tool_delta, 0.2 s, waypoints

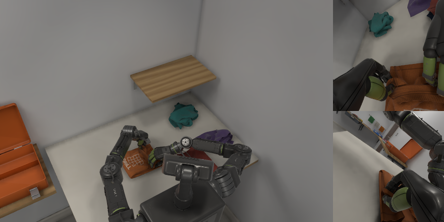R -2 1398 1006, -41 91 -11, -87 -43 -23, 9, tips 16 38 123, 20 62 125, 4 63 125, -13 64 122, -28 63 110. L -78 1395 1133, -4 100 -7, -50 -8 -86, 10, tips 16 -38 123, 20 -62 125, 4 -63 125, -13 -64 122, -28 -63 110. Base. Camera 1429, 3 70 72, 100 -5 0

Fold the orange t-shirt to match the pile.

R500498499501501500524t499485502i501508500m500507500r500505500l501507500 L501498499500500500524t498516502i501492500m500493500r500496500l501493499 B500500500
